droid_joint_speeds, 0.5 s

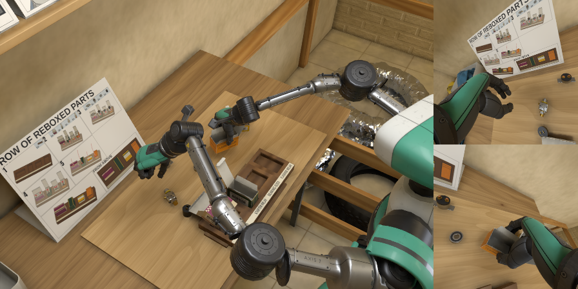R joints 117 15 -109 73 72 -79 89, 659 -64 954, 0 0 -100, 88 -48 0, 40, tips 15 18 124, 23 73 126, 6 73 125, -10 43 56, -22 41 51. L joints 118 35 -97 69 72 -79 59, 692 241 1051, 0 -1 -100, -91 -42 1, 16, tips 15 -31 125, 24 -62 125, 6 -62 125, -10 -40 66, -21 -39 60. Torso joints 199. Base. Camera 119 802 2009, 37 -57 -73, -83 -55 0

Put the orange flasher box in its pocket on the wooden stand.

[0.05, 0.62, 0.06, 0.66, 0.14, 0.65, -1.15, 0.74, 0.000, 0.000, 0.000, 0.000, 0.000, 0.000, 0.000, 0.000, 0.000, 0.000, 0.000, 0.000, 0.000, 0.000, 0.000, 0.01, 0.00, 0.00, 0.00, 0.00, 0.00, 0.00, 0.83, 0.000, 0.000, 0.000, 0.000, 0.000, 0.000, 0.000, 0.000, 0.000, 0.000, 0.000, 0.000, 0.000, 0.000, 0.000, -0.002, 0.000, 0.000, 0.000]
